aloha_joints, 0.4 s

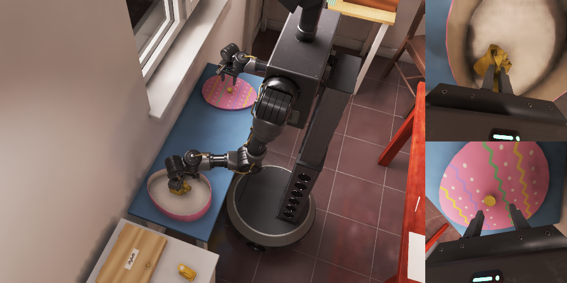R joints 1 5 -7 98 31 -99 73, 410 -290 92, 0 0 -100, 99 -12 0, 56. L joints 4 -3 21 90 19 -95 -40, 402 366 62, 0 -10 -99, 0 99 -10, 11. Torso joints 937. Base. Camera -29 1034 1610, 21 -51 -84, -93 -37 0
[0.067, -0.044, 0.369, 1.575, 0.338, -1.660, -0.699, 0.10, 0.019, 0.087, -0.130, 1.705, 0.548, -1.736, 1.275, 0.51, 0.937, 0.000, 0.000, 0.000]

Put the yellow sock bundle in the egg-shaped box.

[0.117, -0.034, 0.500, 1.454, 0.293, -1.585, -0.782, 0.05, 0.019, 0.087, -0.131, 1.705, 0.548, -1.737, 1.275, 0.51, 0.937, 0.000, 0.000, 0.000]
